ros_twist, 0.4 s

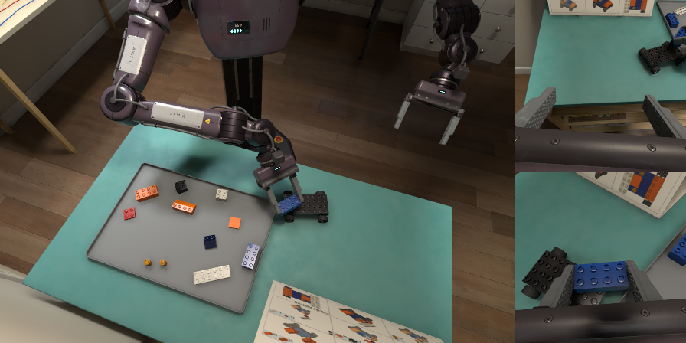R 572 21 78, 74 24 -63, 31 -95 -1, 62. L 493 392 200, 61 -46 -64, -61 -80 0, 110. Base. Camera 883 -130 807, -50 10 -86, 20 98 0

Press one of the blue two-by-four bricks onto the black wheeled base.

right_twist: {linear: {x: 0.013, y: 0.071, z: 0.001}, angular: {x: 0.00, y: -0.02, z: -0.68}}
right_gripper: {position: 0.052}
left_twist: {linear: {x: 0.000, y: 0.000, z: 0.000}, angular: {x: 0.00, y: 0.00, z: 0.00}}
left_gripper: {position: 0.110}
cmd_vel: {linear: {x: 0.000, y: 0.000}, angular: {z: 0.000}}
